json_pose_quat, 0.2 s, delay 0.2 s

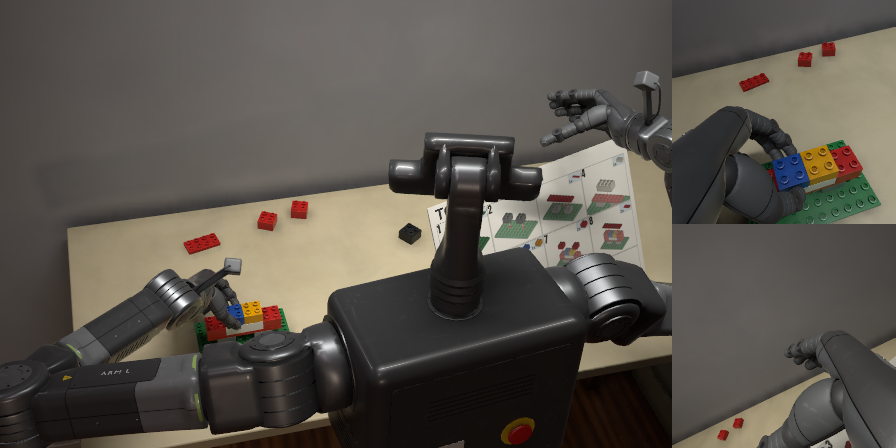R 370 -335 383, 51 74 -43, 82 -57 -1, 96, tips 15 -12 123, 21 106 124, 4 106 125, -13 107 122, -28 104 102. L 409 196 66, -4 -48 -88, -100 4 2, 30, tips 16 -22 124, 26 -67 125, 8 -68 124, -10 -43 55, -22 -42 51. Base. Camera -701 433 1297, 69 -26 -67, -33 -94 3
{"right": {"position": [0.370, -0.335, 0.383], "rotation": [0.249, -0.751, -0.391, -0.471], "gripper": 0.096, "thumb": [0.015, -0.012, 0.123], "index": [0.021, 0.106, 0.124], "middle": [0.004, 0.106, 0.125], "ring": [-0.013, 0.107, 0.122], "little": [-0.028, 0.104, 0.102]}, "left": {"position": [0.409, 0.196, 0.066], "rotation": [0.188, 0.674, -0.696, 0.164], "gripper": 0.030, "thumb": [0.016, -0.022, 0.124], "index": [0.026, -0.067, 0.125], "middle": [0.008, -0.068, 0.124], "ring": [-0.010, -0.043, 0.055], "little": [-0.022, -0.042, 0.051]}, "base": [0.000, 0.000, 0.000]}

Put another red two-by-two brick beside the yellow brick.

{"right": {"position": [0.370, -0.335, 0.384], "rotation": [0.250, -0.751, -0.390, -0.471]}, "left": {"position": [0.422, 0.221, 0.094], "rotation": [0.185, 0.665, -0.706, 0.160], "gripper": 0.060, "thumb": [0.015, -0.008, 0.124], "index": [0.025, -0.084, 0.125], "middle": [0.007, -0.085, 0.125], "ring": [-0.010, -0.040, 0.063], "little": [-0.021, -0.039, 0.057]}}
